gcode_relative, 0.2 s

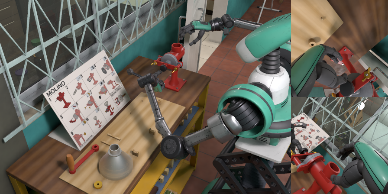R 517 -177 284, 46 39 -80, 61 52 60, 50, tips 15 15 124, 24 79 125, 6 80 125, -10 40 66, -21 39 59. L 556 0 143, 12 -99 0, -17 -2 99, 39, tips 17 -25 124, 24 -79 126, 7 -79 125, -10 -40 66, -21 -39 60. Base. Camera -166 1081 1024, 47 -63 -62, -80 -60 0

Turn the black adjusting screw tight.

T1 G91 G1 X0.0 Y0.0 Z0.0 A0.0 B0.0 C0.0 S50.0
T2 G91 G1 X5.2 Y0.6 Z6.7 A0.0 B0.0 C0.0 S49.2
T2 M100 (thumb) 0.3 3.6 -0.2
